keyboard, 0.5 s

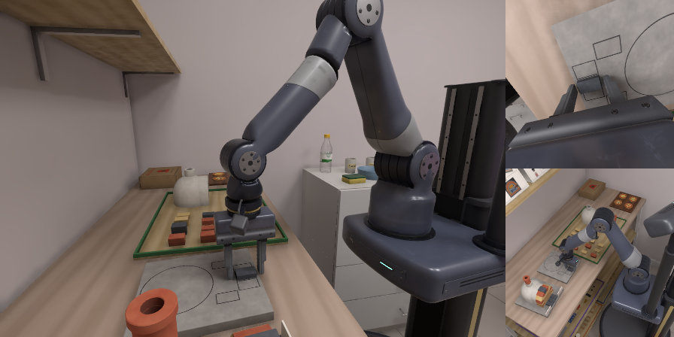R -19 303 430, 0 100 0, -97 0 -24, 52. Base. Camera 335, 0 22 98, 100 1 0

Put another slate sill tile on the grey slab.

> a12 r19 w30
